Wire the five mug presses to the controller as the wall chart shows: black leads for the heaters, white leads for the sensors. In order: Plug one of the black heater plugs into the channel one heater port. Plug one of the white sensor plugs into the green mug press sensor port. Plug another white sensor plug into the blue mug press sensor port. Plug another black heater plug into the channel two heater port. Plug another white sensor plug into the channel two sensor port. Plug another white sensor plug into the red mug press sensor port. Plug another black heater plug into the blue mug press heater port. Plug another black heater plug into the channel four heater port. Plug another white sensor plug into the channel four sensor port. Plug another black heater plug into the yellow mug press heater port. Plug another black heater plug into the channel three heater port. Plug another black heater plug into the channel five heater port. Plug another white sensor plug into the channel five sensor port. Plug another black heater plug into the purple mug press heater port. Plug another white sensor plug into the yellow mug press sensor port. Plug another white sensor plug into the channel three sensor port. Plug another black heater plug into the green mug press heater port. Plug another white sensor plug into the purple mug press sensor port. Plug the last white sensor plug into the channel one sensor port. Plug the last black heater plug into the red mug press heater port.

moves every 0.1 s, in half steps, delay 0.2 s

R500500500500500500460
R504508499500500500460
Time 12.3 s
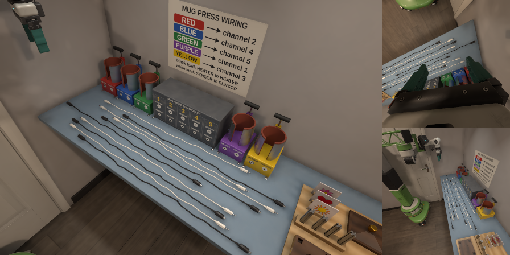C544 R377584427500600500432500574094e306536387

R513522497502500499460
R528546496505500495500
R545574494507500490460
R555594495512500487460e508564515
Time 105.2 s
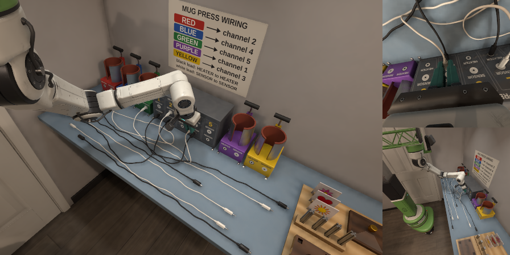C544 R510662417519594528417500556011e417620396

R509500513
R511498513
R511498513
R512500518
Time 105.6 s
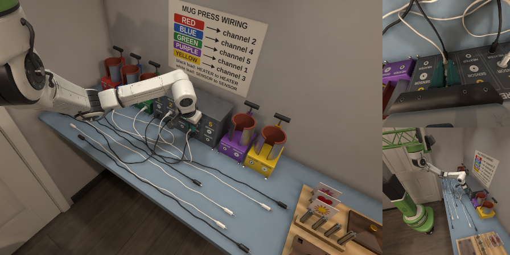C544 R512662420519594528417500556011e418619398

R510500515
R509500513
hold
R504500507
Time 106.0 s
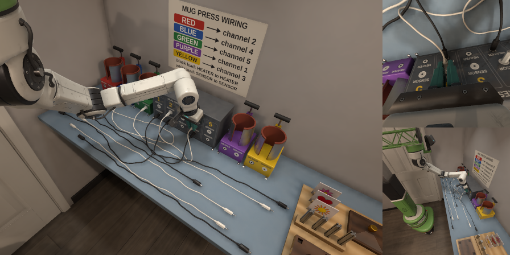C544 R513662422518594527417500556011e420618398

hold
hold
R506500508
R507500510
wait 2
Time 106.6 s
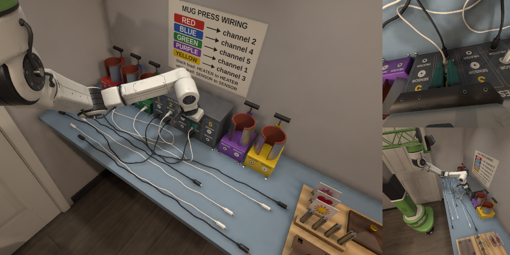C544 R513662422518595527417500555011e420618399

R501500504
R498500499
R497500497
hold
hold
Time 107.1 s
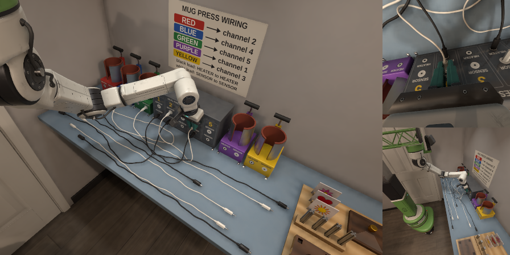C544 R513662422519594528417500556011e419618398

R500498500500500500500
hold
hold
hold
R498500499500500500516
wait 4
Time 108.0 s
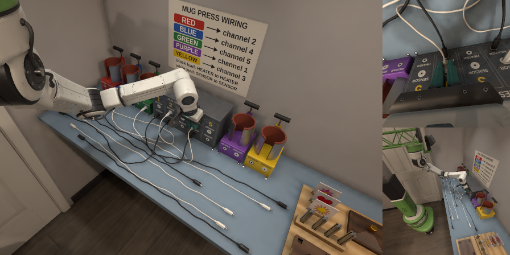C544 R513662422520594528417501556012e419619398

hold
R497494495
R492486485
R484478468500506500495
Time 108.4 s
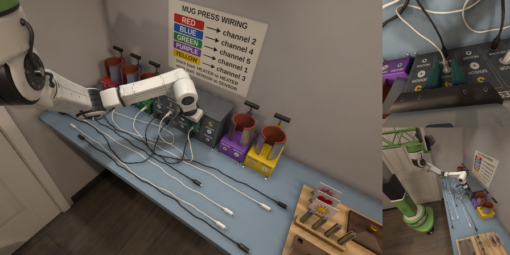C544 R513662422520594528417500556027e419619398

R477468450502522501500
R478468438502540501500
R487480436502554499500e461492506
R497494437501560498500e465488507
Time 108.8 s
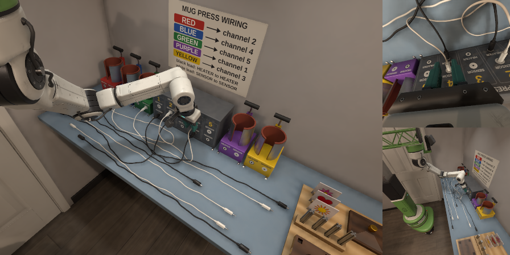C544 R509656414523594527424500565027e413619397

R502504440501562498500e471488506
R504506443501562498500e477488508
R503506445501560496500e480486511
R503506447499560496500
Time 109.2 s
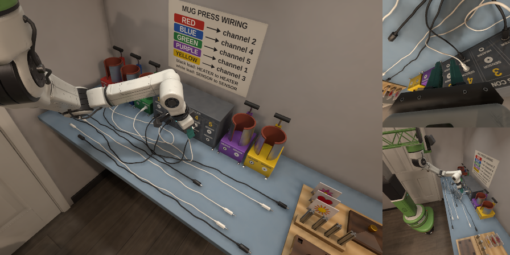C544 R509655401534593516459500591022e407617398

R503506447499562498500
R503508445499562498500
R502508440499560496500
R501508438499560496500
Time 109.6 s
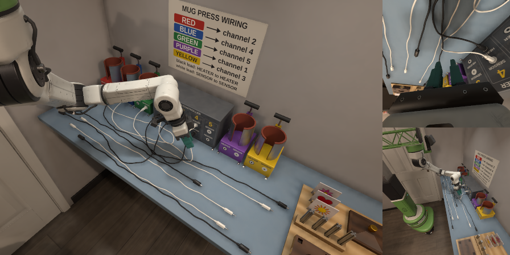C544 R509657389539592499503500600022e405613401

R500508434499560498500
R504512433499552498500
R512520443499534498500
R516526457498518499500
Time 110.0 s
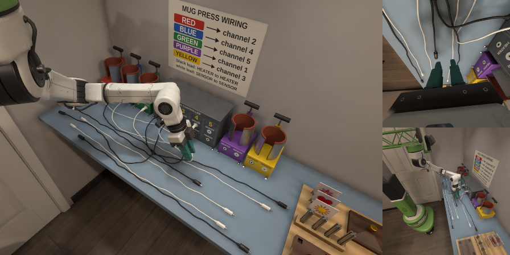C544 R510659375537591481545500589022e408611404

R518528472500508500500
R515522483500502500500
R508512492
hold
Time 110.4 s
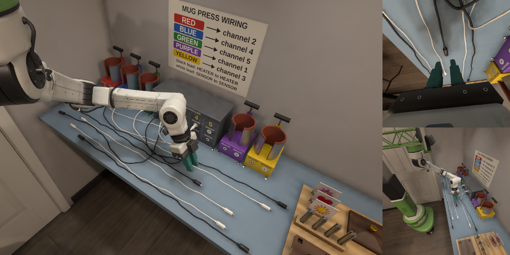C544 R513664367535591476556500583022e413613402

hold
R502510499
R507524496
R515544492
